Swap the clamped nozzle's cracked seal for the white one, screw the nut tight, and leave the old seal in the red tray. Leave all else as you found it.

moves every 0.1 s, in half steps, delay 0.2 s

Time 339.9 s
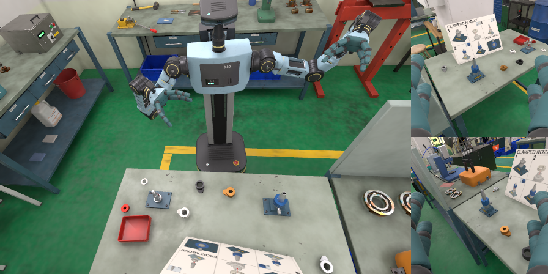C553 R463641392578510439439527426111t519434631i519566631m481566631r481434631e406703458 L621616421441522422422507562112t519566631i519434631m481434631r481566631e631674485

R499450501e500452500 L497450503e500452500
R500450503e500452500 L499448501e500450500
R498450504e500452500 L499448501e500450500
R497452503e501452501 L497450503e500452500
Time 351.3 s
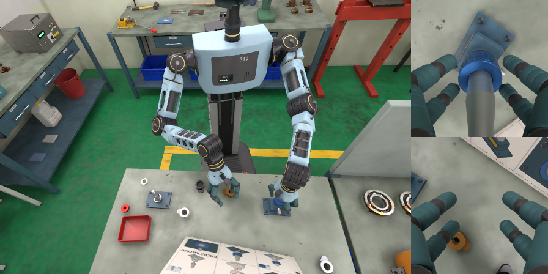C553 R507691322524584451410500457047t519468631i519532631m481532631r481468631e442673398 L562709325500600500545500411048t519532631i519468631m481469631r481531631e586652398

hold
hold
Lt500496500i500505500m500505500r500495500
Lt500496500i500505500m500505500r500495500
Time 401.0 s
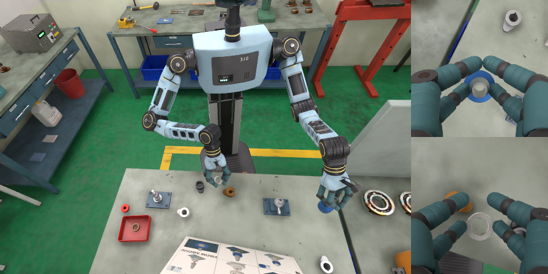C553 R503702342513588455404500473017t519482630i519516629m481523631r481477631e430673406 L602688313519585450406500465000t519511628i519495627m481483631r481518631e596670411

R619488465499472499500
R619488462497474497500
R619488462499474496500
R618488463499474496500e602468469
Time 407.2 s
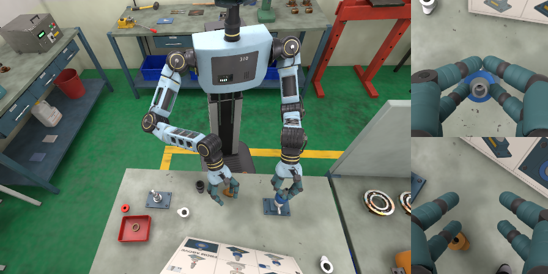C553 R507691322524583450410500456041t519471631i519529631m481529631r481471631e435664395 L561688322498585447400500503000t519511628i519495627m481483631r481518631e586677415

hold
hold
hold
R501500501
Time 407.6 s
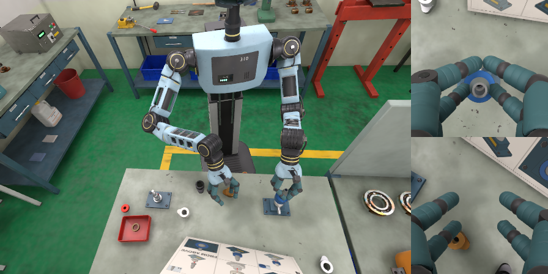C553 R507691322524584451410500456041t519471631i519529631m481529631r481471631e435664394 L562688322498585447400500503000t519511628i519495627m481483631r481518631e586677415

R504500502
hold
hold
hold
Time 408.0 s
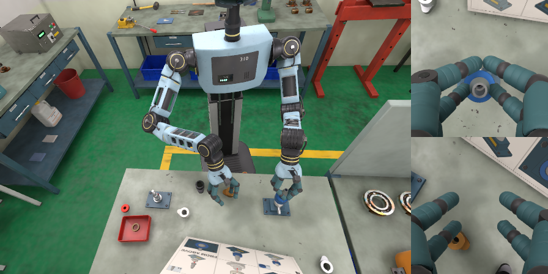C553 R507691322524584451410500456041t519471631i519529631m481529631r481471631e435664394 L562688322498585447400500503000t519511628i519495627m481483631r481518631e586677415

L500506503
L503514503
L503518503
L503518503
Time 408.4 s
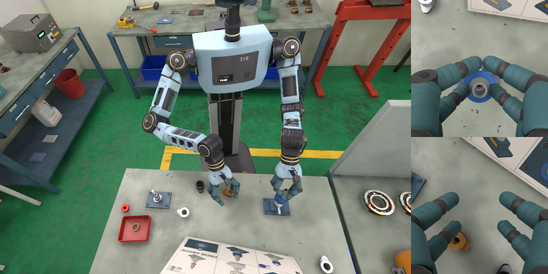C553 R507691322524584451410500456041t519471631i519529631m481529631r481471631e435664394 L562689322498585447400500503000t519511628i519495627m481483631r481518631e586677415

L500518503
L500518503
L500516503
L500516503
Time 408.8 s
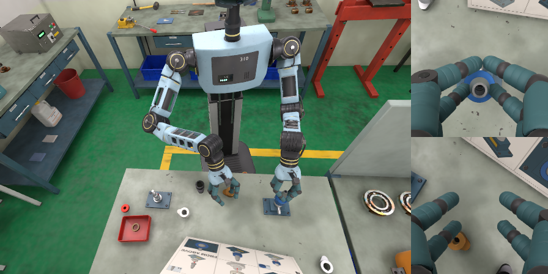C553 R507691322523584451410500456041t519471631i519529631m481529631r481471631e435664394 L562693322498585447400500503000t519511628i519495627m481483631r481518631e586678417

L500516503
L500514503m500512496
L501508504t500504501i500495501m500507497r500493497
Lt500511502i500485503m500497499r500502499
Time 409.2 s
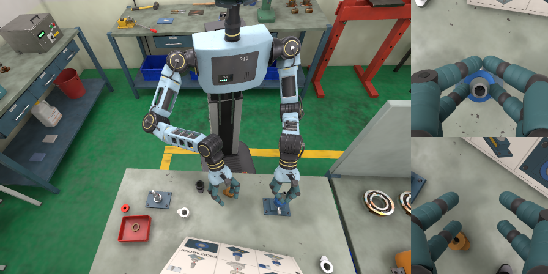C553 R507691322523584451410500456041t519471631i519529631m481529631r481471631e435664394 L562696322498585447400500503000t519511628i519495627m481483631r481518631e586679418

Lt500516503i500478504m500490500r500509500
Lt500513502m500490500r500510500
Lm500491501
Lm500496500
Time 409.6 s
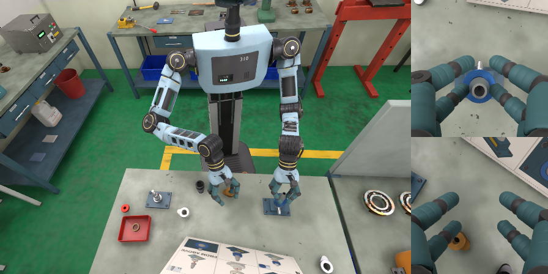C553 R507691322523584451410500456041t519471631i519529631m481529631r481471631e435664394 L562697322498585447400500503021t519521630i519484630m481479630r481521631e586680418

Lr500501500
hold
Li500499500
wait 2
L501502504508500500500t500504500i500496500m500497500r500503500
L501506504518500499500
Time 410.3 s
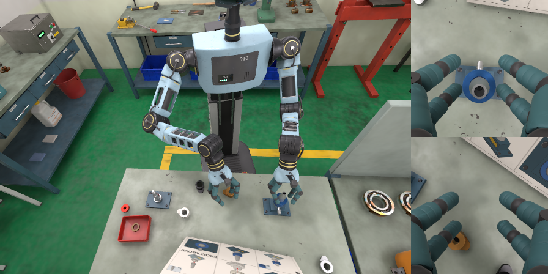C553 R507691322524584451410500456041t519471631i519529631m481529631r481471631e435664394 L562697322498585447400500503039t519528631i519472631m481472631r481528631e586680418

L501510507530500500500r500503500
L501512507537500499500
L501514510543500499500
L500514508544500498500
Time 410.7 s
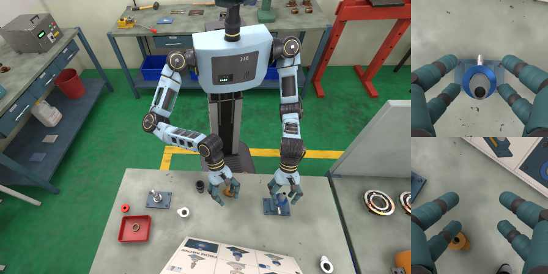C553 R507691322523584451410500456041t519471631i519529631m481529631r481471631e435664394 L562699323498591458400500503046t519531631i519469631m481469631r481531631e585677415

L501520507544500498500
L503528506541500498500
L501532504534500499500
L500530503524492500500
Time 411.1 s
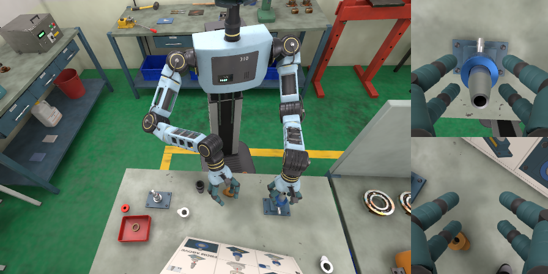C553 R507691322523584451410500456041t519471631i519529631m481529631r481471631e435664394 L562702324499598481400500503047t519532631i519469631m481469631r481531631e581668406

L501518504514454501500
L501508504504414502500
L501500504500386500500
L501498504499376501500
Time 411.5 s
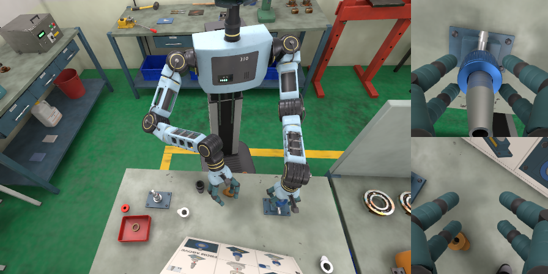C553 R507691322523584451410500456041t519471631i519529631m481529631r481471631e435664394 L562708325500600500401500487047t519532631i519469631m481469631r481531631e577658401

L501498504500374500500
L500500503500380500500
L501500501499418499500
L500498503499460499500
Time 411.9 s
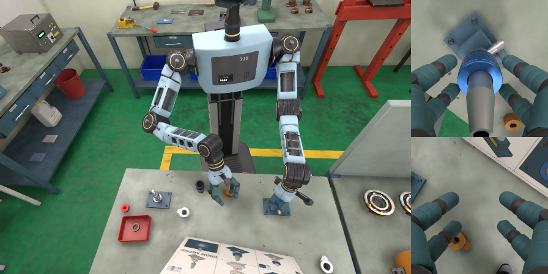C553 R507691322523584451410500456041t519471631i519529631m481529631r481471631e435664394 L562708325500600500431500428047t519532631i519469631m481469631r481531631e574659401

L501498504
Lt500495500i500505500m500504500r500495500
hold
Lt500495500i500505500m500504500
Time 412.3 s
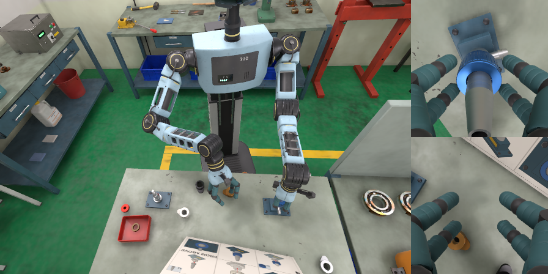C553 R507691322524584451410500456041t519471631i519529631m481529631r481471631e435664394 L562708325501600500462500408047t519531631i519469631m481469631r481531631e572658401

Lt500495500i500505500m500504500r500495500
Lt500495500i500505500m500504500r500495500
Lt500495500i500506500m500504500r500495500
Lt500499500i500501500m500500501r500499500
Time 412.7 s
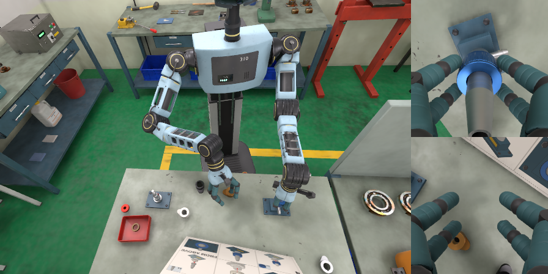C553 R507691322524584451410500456041t519471631i519529631m481529631r481471631e435664394 L562708325501600500461500408034t519525631i519475631m481474631r481525631e572658401

Lt500488496i500519493m500519494r500481494
Lt500476489i500536481m500536483r500464482
Lt500472486i500541476m500541477r500459476
L501496504500508500500r500459476
L501498504500544500500i500540476m500540477
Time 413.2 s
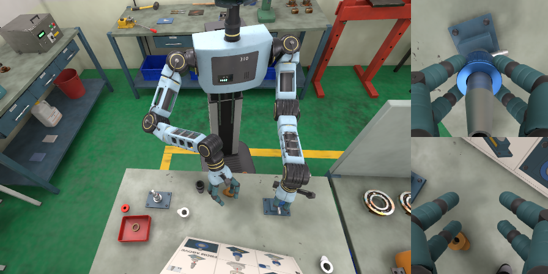C553 R507691322524584451410500456041t519471631i519529631m481529631r481471631e435664394 L562708325501600500461500408027t519521630i519478631m481477631r481523631e572659401

L501498504500586500500t499473486i500542473m500542474r500457473e517494495
L501498504500614500500i500543472m500543473
L501500504500624500500t498472486i500544471m500543472r500456471
L501498504500626500500
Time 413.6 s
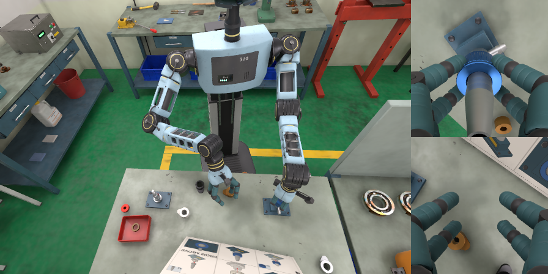C553 R507691322524584451410500456041t519471631i519529631m481529631r481471631e435664394 L562708325501600500433500426025t520519629i519479630m481478630r481522630e573658401

L501498504499626501500
L503498503499626501500
L503498503500626500500
L503500503500626500500
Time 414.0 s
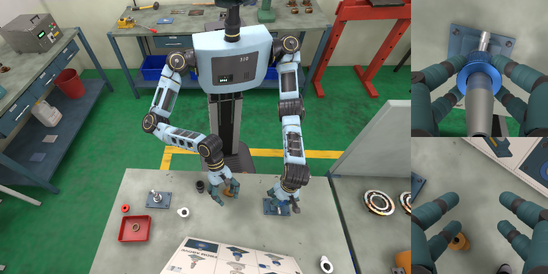C553 R507691322524584451410500456041t519471631i519529631m481529631r481471631e435664394 L562709325500600500400500496025t520519629i519479630m481478630r481522630e576658400

L503500503500626500500
L503500503500626500500
L503500503500626500500
L503500503500626500500
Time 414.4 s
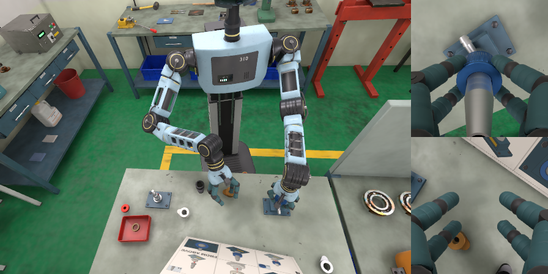C553 R507691322524584451410500456041t519471631i519529631m481529631r481471631e435664394 L562709325500600500428500569025t520520629i519479630m481478630r481522630e578657400

L503500503500626500500
L503500503500626500500
L503500503500626500500
L503500503500626500500
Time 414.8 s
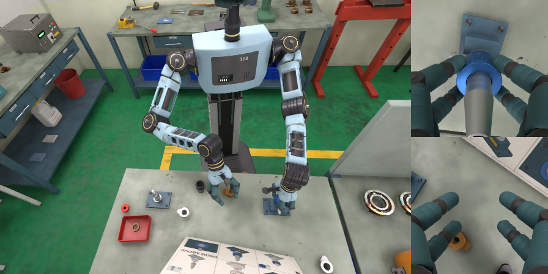C553 R507691322524584451410500456041t519471631i519529631m481529631r481471631e435664394 L562709325500600500500500600025t520520629i519479630m481478630r481522630e580656399

L503500503501626499500
L503500503501626499500
L501500501500626500500
L501500501500626500500e509484495
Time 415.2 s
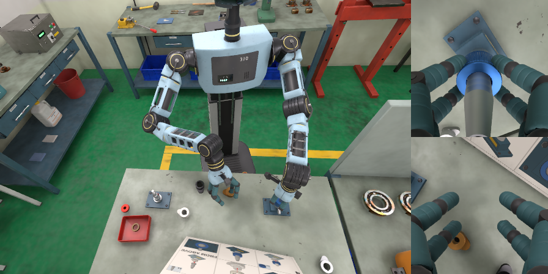C553 R507691322524584451410500456041t519471631i519529631m481529631r481471631e435664394 L562709325500600500572500570025t520520629i519479630m481478630r481522630e582655399

L501500501500626500500
L501500501501624499500
L501500501500624497500
L500500503499626499500
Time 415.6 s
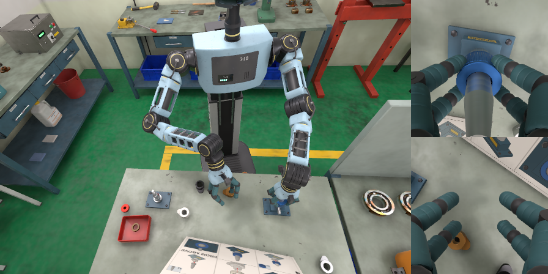C553 R507691322524584451410500456041t519471631i519529631m481529631r481471631e435664394 L562709325500600501600500497025t520519629i519479630m481478630r481522630e584653398

L500500503500626500500
L500500503500626500500
L500500503500626500500
L500500503499626499500
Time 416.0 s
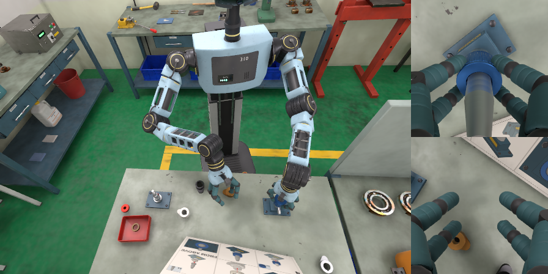C553 R507691322524584451410500456041t519471631i519529631m481529631r481471631e435664394 L562709325500600501568500427025t520520629i519479630m481478630r481522630e585652398

L500500503499620499500t499479491i501535481m501535481r501464481
L501500504499588499500t500493498i500513496m500513496r500487496
L501500504500550500500t500501500i500499500m500499500r500501500
L501500504500520500500t500503500i500497500m500497500r500503500
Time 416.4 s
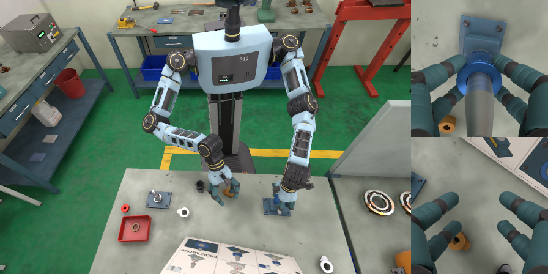C553 R507691322524584451410500456041t519471631i519529631m481529631r481471631e435664394 L562709325500600500498500400025t520520629i519479630m481478630r481522630e586651398

L500500503t500504500i500495500m500495500r500504500
Lt499506500i500494500m500494500r500505500
Lt499507501i500494500m500495500r500505500
Lt499505501i500497500m500498500r500503500
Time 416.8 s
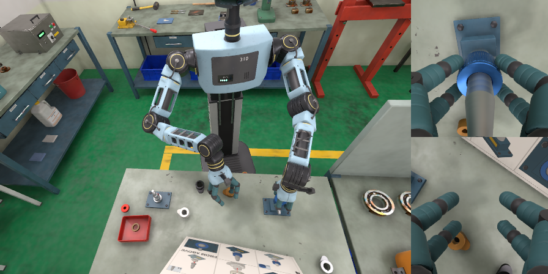C553 R507691322523584451410500456041t519471631i519529631m481529631r481471631e435664394 L562709325500600500483500401034t520524630i519474631m481473630r481526631e586651398

L501498504500492500500t499502501
L501498504500456500500m500500501
L501498504500414500500
L501498504499386501500
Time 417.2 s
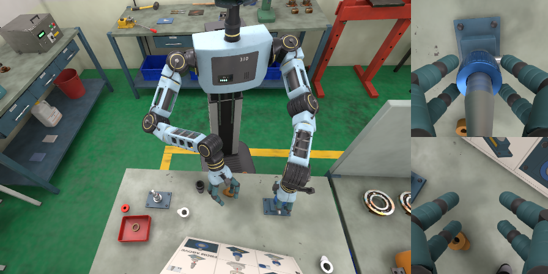C553 R507691322524584451410500456041t519471631i519529631m481529631r481471631e435664394 L562709325500600500487500401043t519530631i519471631m481470630r481530631e586651398

L501498504499376501500
L501500504500374500500
L500498503500374500500
L500498503500374500500
